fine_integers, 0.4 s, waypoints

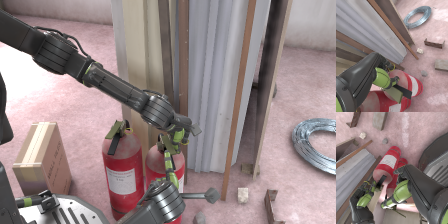R 415 -72 428, 54 84 -8, -3 -7 -100, 69, tips 15 -10 123, 15 104 124, 6 44 74, -10 40 66, -22 39 59. L 517 -1 411, 1 1 -100, -93 -37 -1, 14, tips 19 -27 124, 15 -67 125, 6 -44 74, -10 -40 66, -21 -39 59. Camera 77 -519 1060, 48 63 -61, 80 -60 1
41458,-7241,42834,-16024,4597,-4524,6925,1506,-1049,12334,1535,10401,12431,597,4350,7431,-974,3980,6592,-2166,3880,5937,51671,-96,41067,-25849,17592,-7,1359,1940,-2703,12405,1546,-6750,12489,620,-4374,7411,-981,-3992,6607,-2141,-3889,5914

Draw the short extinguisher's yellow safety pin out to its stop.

41450,-7174,42838,-16024,4600,-4517,6936,1473,-1051,12336,1540,10422,12433,599,4354,7458,-979,4011,6601,-2098,3884,5876,52339,176,40623,-23606,20530,152,2615,1278,-2164,12495,1396,-8226,12584,614,-4360,7394,-989,-3994,6555,-2114,-3891,5915
